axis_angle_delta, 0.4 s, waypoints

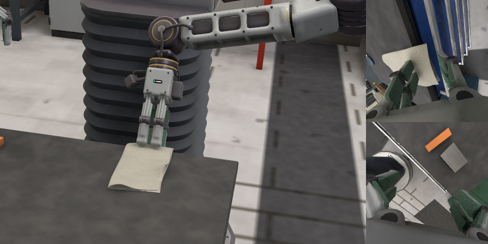R 487 -268 187, 0 0 -100, 47 -88 0, 112. L 462 101 6, 61 1 -79, -79 -1 -61, 52. Camera 1568 323 650, -87 -12 -47, -17 98 6

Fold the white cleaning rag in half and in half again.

right position: 0.0 0.0 0.0
left position: 0.3 0.0 -0.5; rotation: 0.01 -1.00 0.00 17.4; gripper: 4.6
